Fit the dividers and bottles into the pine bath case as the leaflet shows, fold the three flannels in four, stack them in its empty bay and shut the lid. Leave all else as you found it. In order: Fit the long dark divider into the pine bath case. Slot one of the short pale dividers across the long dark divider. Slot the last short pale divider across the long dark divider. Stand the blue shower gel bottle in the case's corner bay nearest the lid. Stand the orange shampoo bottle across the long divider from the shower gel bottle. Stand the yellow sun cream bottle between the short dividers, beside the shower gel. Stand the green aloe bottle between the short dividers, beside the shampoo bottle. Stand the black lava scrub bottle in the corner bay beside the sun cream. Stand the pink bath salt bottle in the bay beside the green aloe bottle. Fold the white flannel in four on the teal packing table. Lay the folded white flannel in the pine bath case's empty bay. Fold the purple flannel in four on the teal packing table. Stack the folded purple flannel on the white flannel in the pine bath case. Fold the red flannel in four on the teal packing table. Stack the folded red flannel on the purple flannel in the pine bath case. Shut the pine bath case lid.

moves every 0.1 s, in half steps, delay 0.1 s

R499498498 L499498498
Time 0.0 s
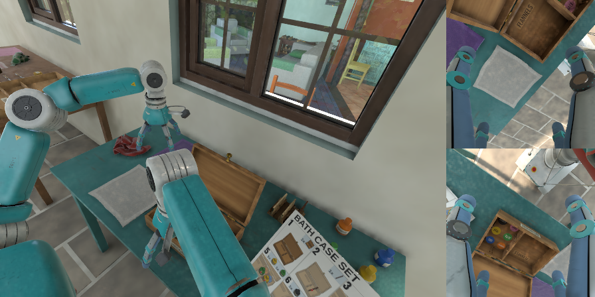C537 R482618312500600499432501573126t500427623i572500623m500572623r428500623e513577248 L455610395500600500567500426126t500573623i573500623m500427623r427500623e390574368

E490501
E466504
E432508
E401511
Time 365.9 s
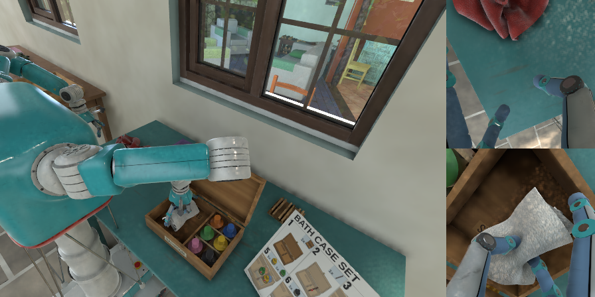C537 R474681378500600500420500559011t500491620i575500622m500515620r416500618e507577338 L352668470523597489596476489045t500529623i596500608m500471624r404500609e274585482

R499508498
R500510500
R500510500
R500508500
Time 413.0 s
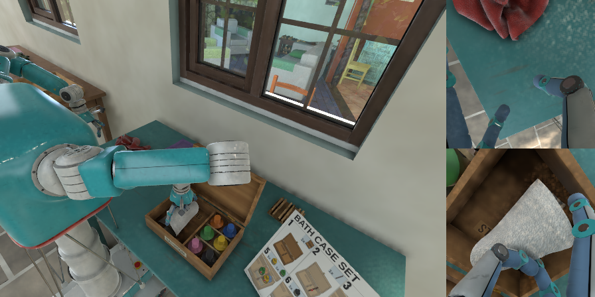C537 R474682378500600500420500560000t500516600i575500622m500508618r425500622e507578336 L352668470523597489596476489045t500529623i596500608m500471624r404500609e274586482

R505506493
R507506493
R507506493
R505504495
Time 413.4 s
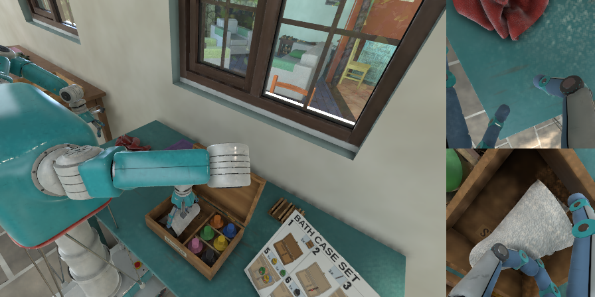C537 R476683377500600500420500560000t500516600i575500622m500508618r425500622e507579335 L352668470523597489596476489045t500529623i596500608m500471624r404500609e274586482

R505506495
R505506495502500498500
R505506495
R505506495500500500500
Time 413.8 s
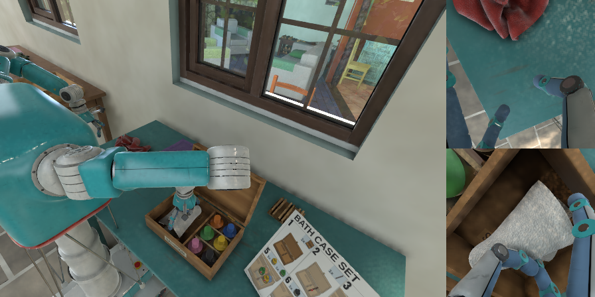C537 R477685376500600500420500560000t500516600i575500622m500508618r425500622e507580334 L352668470523597489596476489045t500529623i596500608m500471624r404500609e274586482

R505506495
R505508495
R505508495
R505506497m500489493
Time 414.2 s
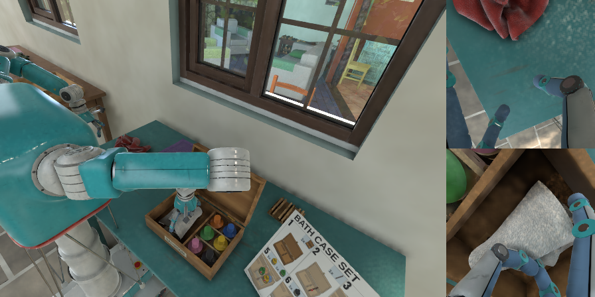C537 R479687375500600500420500560000t500516600i575500622m500508618r425500622e507581334 L352668470523597489596476489045t500529623i596500608m500471624r404500609e274586482

R503504496
R502502498
R500500498e499500508
hold
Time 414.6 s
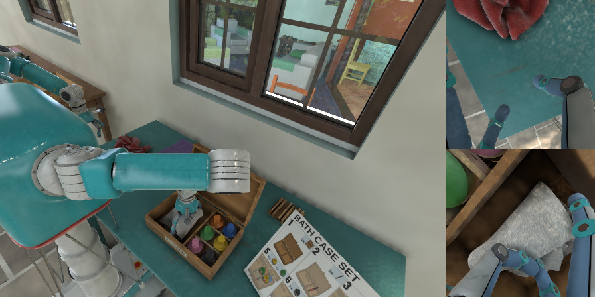C537 R480688375500600500420500560000t500516600i575500622m500508618r425500622e507582333 L352668470523597489596476489045t500529623i596500608m500471624r404500609e274586482

hold
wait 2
R500496498
hold
R503494496
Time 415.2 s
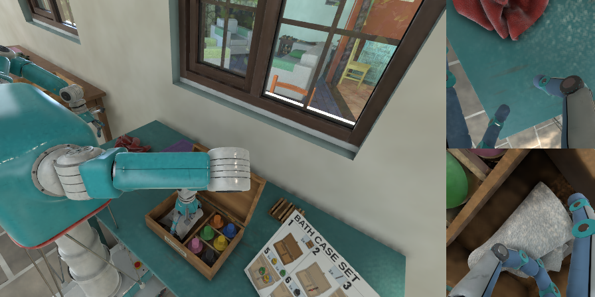C537 R480689375500600500420500560000t500516600i575500622m500508618r425500622e507581334 L352668470523597489596476489045t500529623i596500608m500471624r404500609e274586482

R503490494
R505488493
R505488493
R505490493e499500484
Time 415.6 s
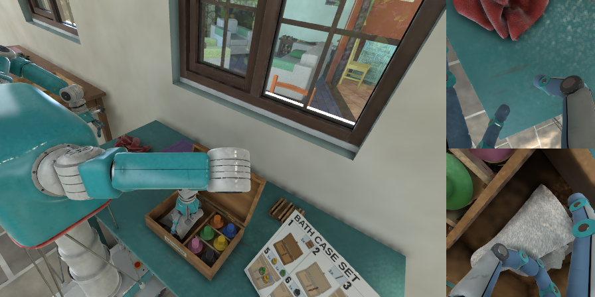C537 R480687374500600500420500560000t500516600i575500622m500508618r425500622e507580332 L352668470523597489596476489045t500529623i596500608m500471624r404500609e274586482

R505492493e499502482
R506494491e499502482
R508494491e499500484
R508494491e499498486
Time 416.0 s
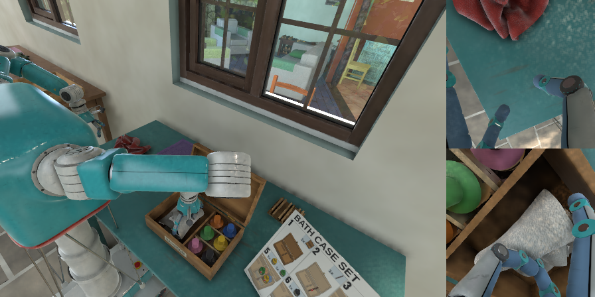C537 R482686372500600500420500560000t500516600i575500622m500508618r425500622e507580329 L352668470523597489596476489045t500529623i596500608m500471624r404500609e274586482

R510496492e498500487
R508498491
R508498491
R508498491
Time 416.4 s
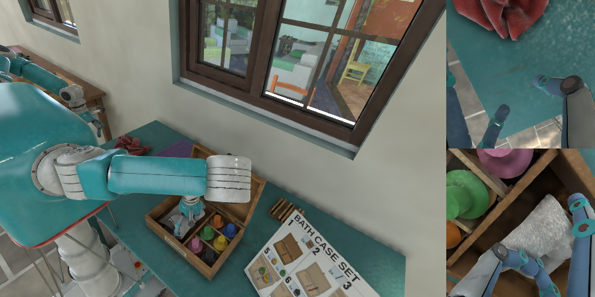C537 R483685371500600500420500560000t500516600i575500622m500508618r425500622e507580326 L352668470523597489596476489045t500529623i596500608m500471624r404500609e274585482

R507496493
hold
R500498498
hold
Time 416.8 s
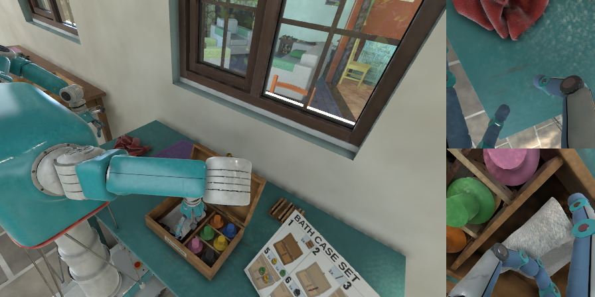C537 R485685369500600500420500560000t500516600i575500622m500508618r425500622e506579324 L352668470523597489596476489045t500529623i596500608m500471624r404500609e274586482

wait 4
R498496502502500502500
R498496502503500505500
R496496501507500507500
R494496501508500510500
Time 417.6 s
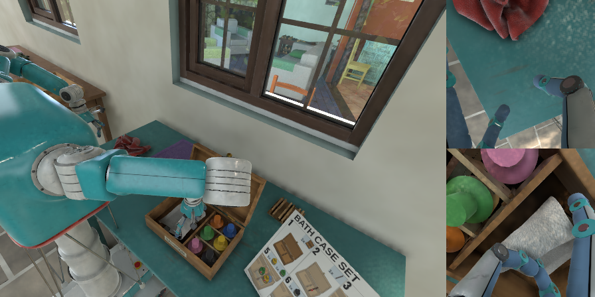C537 R484685370498600502420497560000t500516600i575500622m500508618r425500622e506579323 L352668470523597489596476489045t500529623i596500608m500471624r404500609e274585482

R493496503508500512500
R493496505508500514500
R493498507510500514500
R493498505510500512500
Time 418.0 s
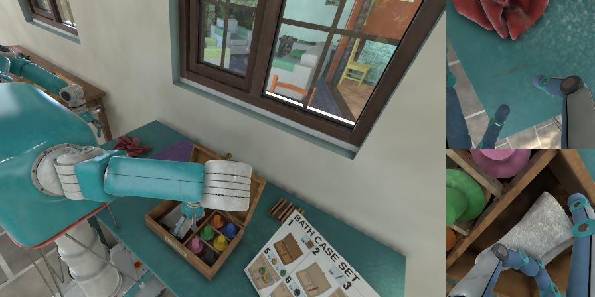C537 R483685371488599508421486559000t500516599i575500622m500508618r425500622e506579320 L352668470523597489596476489045t500529623i596500608m500471624r404500609e274585482

R491498504508500512500
R491500504508500512500
R491500506508500510500
R491500506508500510500
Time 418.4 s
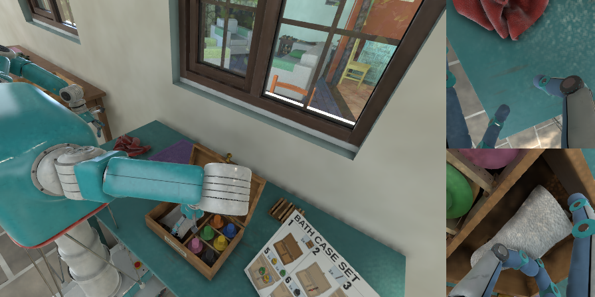C537 R481685372480597514422475558000t500516599i575500622m500508618r425500622e505579319 L352668470523597489596476489045t500529623i596500608m500471624r404500609e274585482

R491500506508500510500
R491500504508500510500
R493498503506500509500
R495498503505500507500
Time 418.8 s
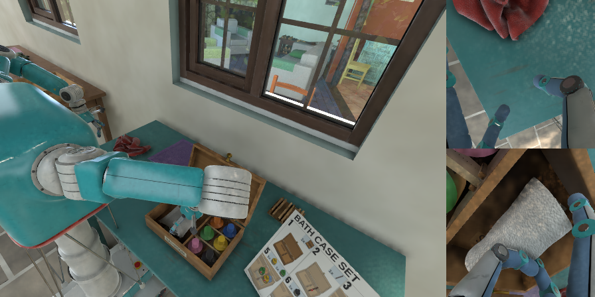C537 R479686374473594520424466556000t500516599i575500622m500508618r425500622e505580318 L352668470523597489596476489045t500529623i596500608m500471624r404500609e274585482

R495498503503500505500
hold
R498498500502500502500
hold
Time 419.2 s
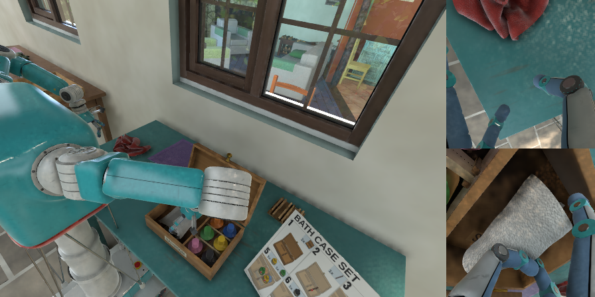C537 R478686375470593522425463555000t500516599i575500622m500508618r425500622e505580317 L352668470523597489596476489045t500529623i596500608m500471624r404500609e274585482

hold
hold
R500498500498500498500
R500498498497500495500
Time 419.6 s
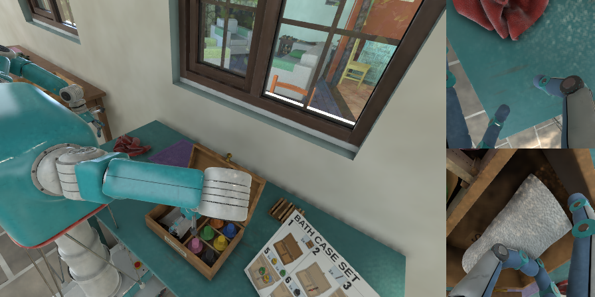C537 R478686375470593522426462555000t500516599i575500622m500508618r425500622e505581317 L352668470523597489596476489045t500529623i596500608m500471624r404500609e274585482

R499498496495498493500
R501498496492500488500
R503498496489500484500
R505498497485500481500e503506515
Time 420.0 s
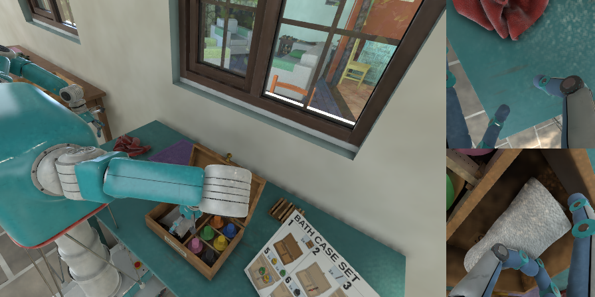C537 R479686374476596518423470557000t500516599i575500622m500508618r425500622e506580319 L352668470523597489596476489045t500529623i596500608m500471624r404500609e274585482

R503498496487500483500
R503498496490500486500
R502496498494500491500
R500496498495500495500
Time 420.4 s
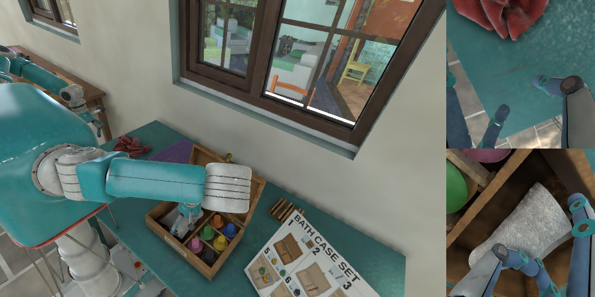C537 R480686373487599509420484558000t500516599i575500622m500508618r425500622e506581321 L352668470523597489596476489045t500529623i596500608m500471624r404500609e274586482

R500498498498500498500
hold
hold
hold
Rt500493509m500510505
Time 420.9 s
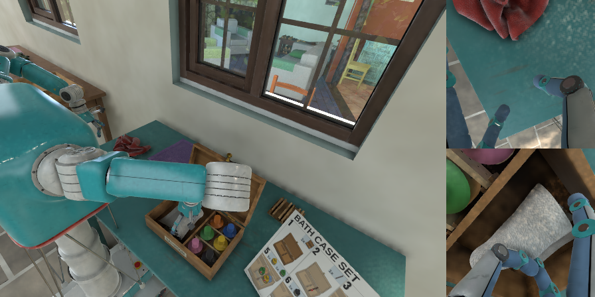C537 R480686373489599508420486559000t500516599i575500622m500508618r425500622e506581322 L352668470523597489596476489045t500529623i596500608m500471624r404500609e274586482

Rt500485515m500511505
Rt500491507m500511505
Rt500491504
Rt500491503m500503501
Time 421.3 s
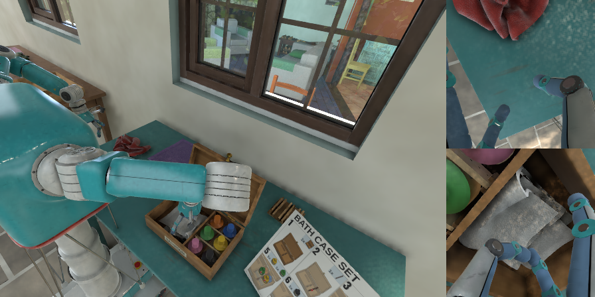C537 R480686373489599508420486559000t500506610i575500622m500518623r425500622e506581322 L352668470523597489596476489045t500529623i596500608m500471624r404500609e274586482

Rt500490504
Rt500489505
Rt500488505
Rt500488505
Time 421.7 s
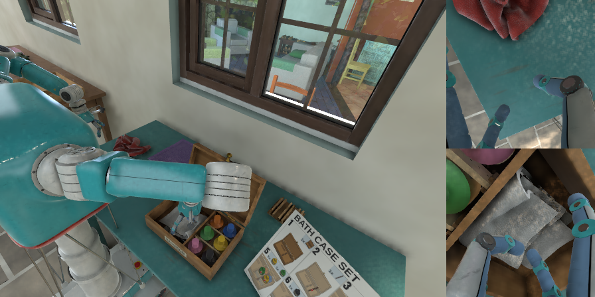C537 R480686373489599508420486559012t500495614i575500622m500520623r425500622e506581322 L352668470523597489596476489045t500529623i596500608m500471624r404500609e274586482

Rt500487505
Rt500485504
Rt500488504
Rt500491503
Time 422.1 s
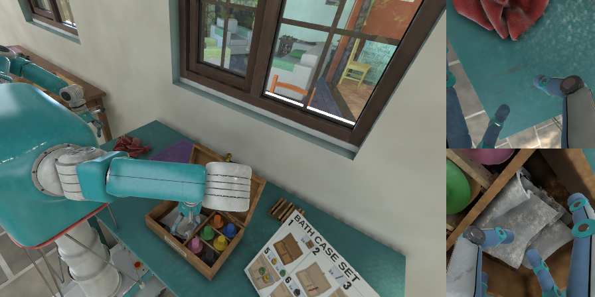C537 R480686373489599508420486559028t500478620i575500622m500520623r425500622e506581322 L352668470523597489596476489045t500529623i596500608m500471624r404500609e274586482

R498494500498500498500t500495503
R498492500497500495500t500496502
R496486501495500493500t500498501
R495482503494500491500
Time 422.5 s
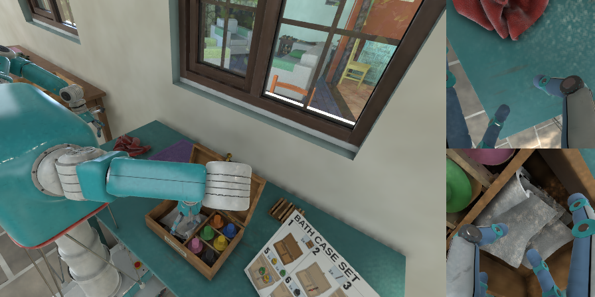C537 R480685373491599506420489559036t500471623i575500622m500520623r425500622e506581323 L352668470523597489596476489045t500529623i596500608m500471624r404500609e274586482

R493478507492500488500
R488476508492500488500
R484480509493500493500
R482484511
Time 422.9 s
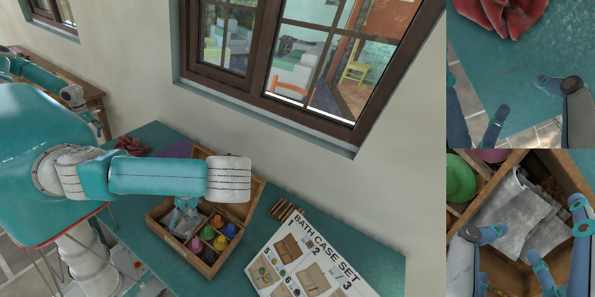C537 R478681374499600501420499559036t500470623i575500622m500520623r425500622e507580326 L352668470523597489596476489045t500529623i596500608m500471624r404500609e274586482

R482488511498500498500
R486490510
R488492508500500500500
R493494505
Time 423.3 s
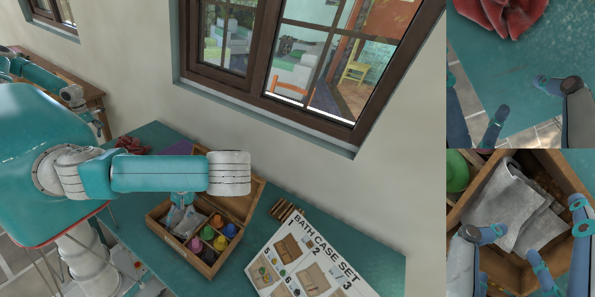C537 R475679377501600500419501559036t500470623i575500622m500520623r425500622e507579330 L352668470523597489596476489045t500529623i596500608m500471624r404500609e274586482

hold
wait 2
Rt500507503i497500500m500494501r502500500
Ri487500505r513500505
Rt500509502i487500504r513500505
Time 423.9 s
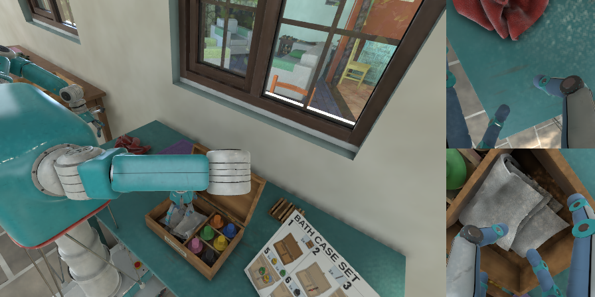C537 R474679377500600500419500559032t500473625i573500622m500518624r426500622e507579331 L352668470523597489596476489045t500529623i596500608m500471624r404500609e274586482

Rt500513498i486500504m500493499r514500504
Rt500513497i488500503r512500503
Ri490500502
Ri492500501r508500501
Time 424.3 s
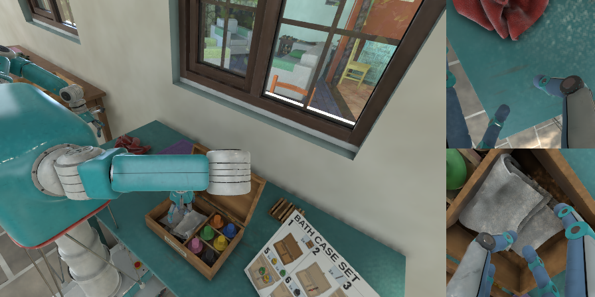C537 R474679377500600500419500559011t500487624i558500627m500511624r441500627e507579331 L352668470523597489596476489045t500529623i596500608m500471624r404500609e274586482

hold
Ri496500500r504500500
Ri496500499r504500500
Ri496500499r504500499
Ri496500499
Ri496500499r503500499
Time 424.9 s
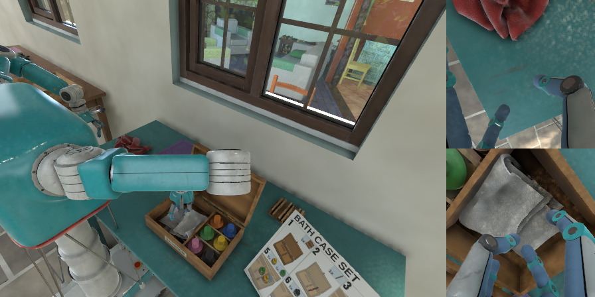C537 R474679377500600500420500559007t500490623i547500627m500510623r451500627e507579331 L352668470523597489596476489045t500529623i596500608m500471624r404500609e274586482

R500498498i495500499r504500499
R501500496i495500499r505500499
R503506493i495500499r505500499
R508510491i496500499r505500499
R510514488i496500498r504500499
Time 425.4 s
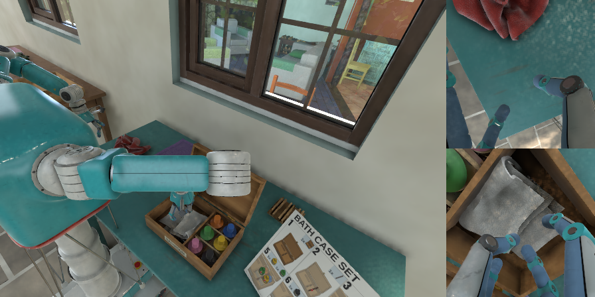C537 R475680376500600500420500559007t500490623i542500626m500510623r456500626e507580331 L352668470523597489596476489045t500529623i596500608m500471624r404500609e274586482

R511516486i496500498r504500499
R511520486i497500498r504500498
R510524490i498500499r504500498
R505526493
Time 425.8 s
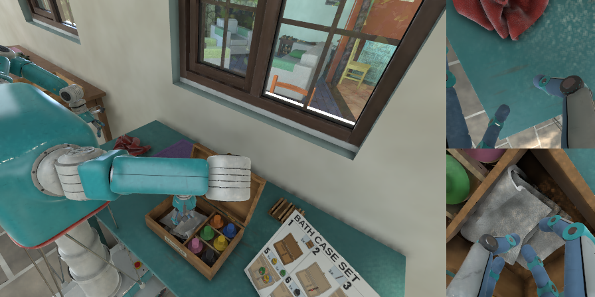C537 R478684374500600500420500559007t500490623i537500623m500510623r461500624e507581329 L352668470523597489596476489045t500529623i596500608m500471624r404500609e274586482

R503524496e502514513
R503520496e502510511
R502516498e503506507
R502510498
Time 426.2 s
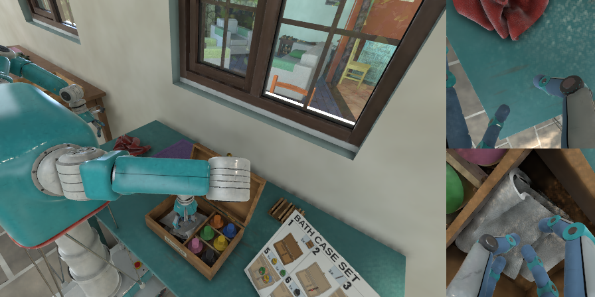C537 R478689373500600500419500559007t500490623i537500623m500510623r463500623e508584330 L352667470523597489596476489045t500529623i596500608m500471624r404500609e274586482

R500504500
R498500500
hold
hold
hold
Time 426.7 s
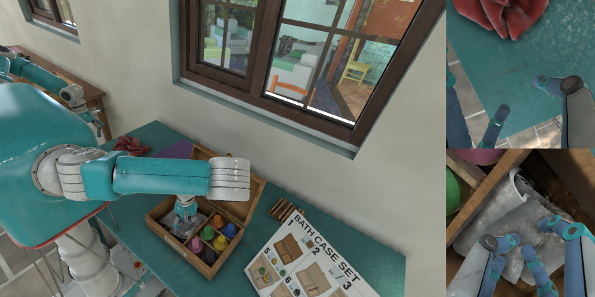C537 R479691373500600500419500559007t500490623i537500623m500510623r463500623e508585331 L352668470523597489596476489045t500529623i596500608m500471624r404500609e274586482

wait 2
R500500498
hold
R500502500
R498504500
R498504500
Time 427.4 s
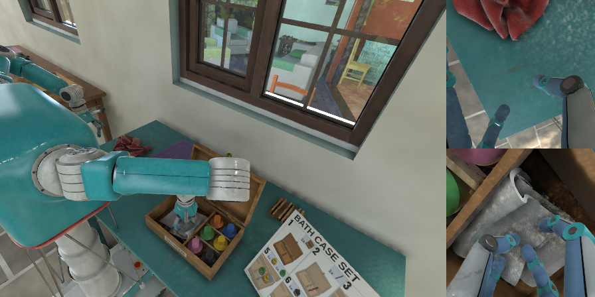C537 R479692373500600500419500559007t500490623i537500623m500510623r463500623e508586331 L352668470523597489596476489045t500529623i596500608m500471624r404500609e274586482

R500504500
R500506500502500500500
R500506500
R500504500
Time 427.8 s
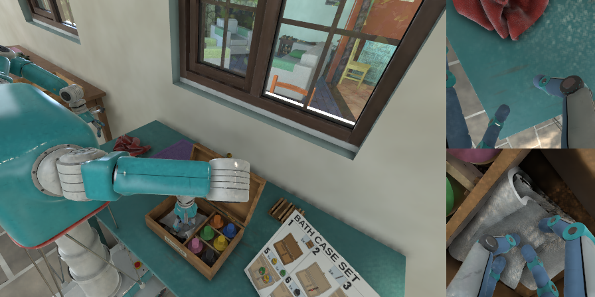C537 R479693373500600500420500559007t500490623i537500623m500510623r463500623e508587332 L352668470523597489596476489045t500529623i596500608m500471624r404500609e274586482

R500504500
R500506500
R500496500
hold
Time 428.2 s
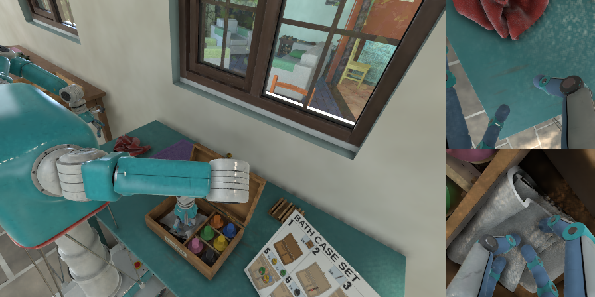C537 R479694373500600500420500559007t500490623i537500623m500510623r464500623e508588332 L352668470523597489596476489045t500529623i596500608m500471624r404500609e274586482

hold
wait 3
R498498500
R493498503
R489498506
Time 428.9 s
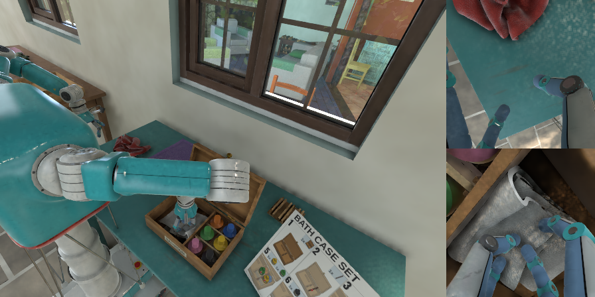C537 R479694373500600500420500559007t500490623i537500623m500510623r464500623e508587332 L352668470523597489596476489045t500529623i596500608m500471624r404500609e274586482

R488498508500502502500
R488500508
R488498508500500500500
R488498508
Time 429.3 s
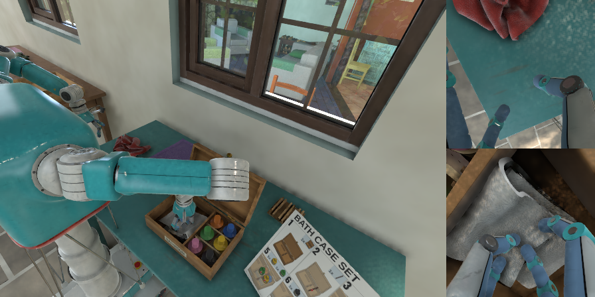C537 R476694375499600500420499560006t500490623i537500623m500509623r464500623e508588334 L352668470523597489596476489045t500529623i596500608m500471624r404500609e274586482

R488498508
R489500506
R489498506
R489498506
